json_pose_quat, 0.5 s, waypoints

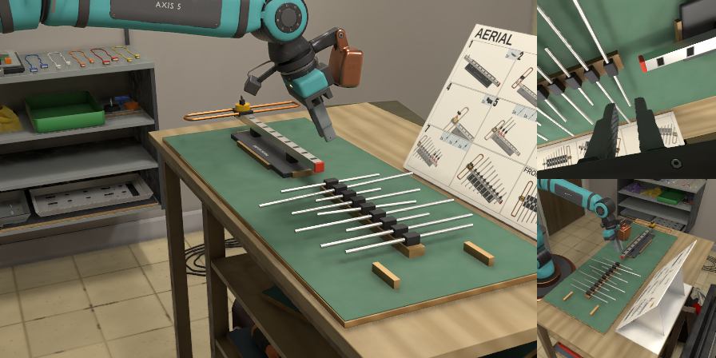R 757 -10 127, 39 -5 -92, 16 99 1, 20. Base. Camera 145 -1099 502, 39 85 -35, 91 -42 -3
{"arm": {"position": [0.757, -0.010, 0.127], "rotation": [0.200, 0.080, 0.976, -0.010], "gripper": 0.020}, "base": [0.000, 0.000, 0.000]}

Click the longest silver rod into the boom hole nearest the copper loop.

{"arm": {"position": [0.755, -0.055, 0.084], "rotation": [0.227, -0.015, 0.974, 0.006]}}
